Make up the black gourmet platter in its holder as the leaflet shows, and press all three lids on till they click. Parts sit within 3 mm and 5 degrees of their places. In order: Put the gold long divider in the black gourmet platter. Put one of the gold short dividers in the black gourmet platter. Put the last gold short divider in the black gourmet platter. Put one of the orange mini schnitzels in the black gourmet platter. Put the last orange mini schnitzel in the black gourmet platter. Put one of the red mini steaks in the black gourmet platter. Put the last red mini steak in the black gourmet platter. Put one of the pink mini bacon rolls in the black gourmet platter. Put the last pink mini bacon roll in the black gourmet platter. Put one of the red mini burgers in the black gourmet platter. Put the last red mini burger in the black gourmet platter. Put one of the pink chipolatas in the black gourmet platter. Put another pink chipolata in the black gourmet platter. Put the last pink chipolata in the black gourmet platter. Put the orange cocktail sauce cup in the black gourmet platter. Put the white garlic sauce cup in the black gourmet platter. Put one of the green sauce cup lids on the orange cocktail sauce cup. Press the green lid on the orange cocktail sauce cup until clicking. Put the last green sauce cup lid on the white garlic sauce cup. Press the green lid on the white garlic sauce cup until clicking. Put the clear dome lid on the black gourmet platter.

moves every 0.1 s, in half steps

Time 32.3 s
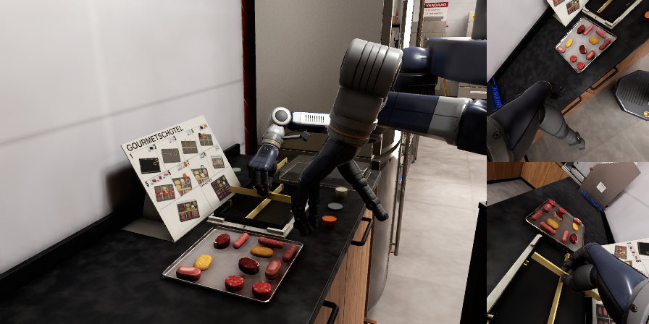C518 R514620531496600492451491413000t515540624i524553625m507553626r490540558l480538554e601582570 L537574391532593480579463452096t515512623i521394624m504394625r487393622l472396602e558539453

R504524496500490500500
R504512498500494500500
R502502498
hold
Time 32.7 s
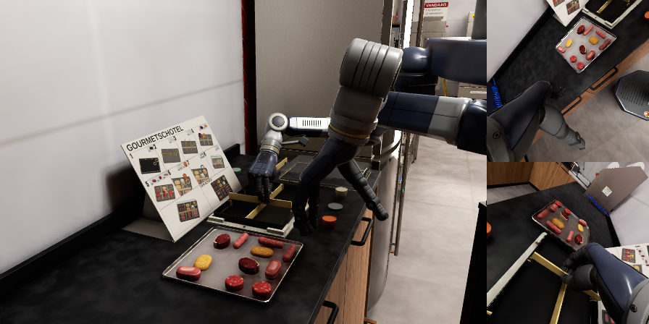C518 R514624530497600491456491411000t515540624i524553625m507553626r490540558l480538554e600583570 L537574391532593480579463452096t515512623i521394624m504394625r487393622l472396602e558539453

hold
hold
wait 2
R502498500499500506500
R504498500497498510500
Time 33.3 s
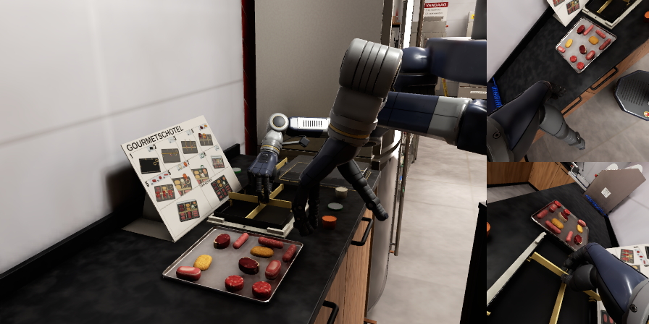C518 R514624530494599491456489411000t515540624i524553625m507553626r490540558l480538554e601584569 L537574391532593480579463452096t515512623i521394624m504394625r487393622l472396602e558539453

R504498500497498510500
R502498500497498508500
R502502500
R502506500500500502500
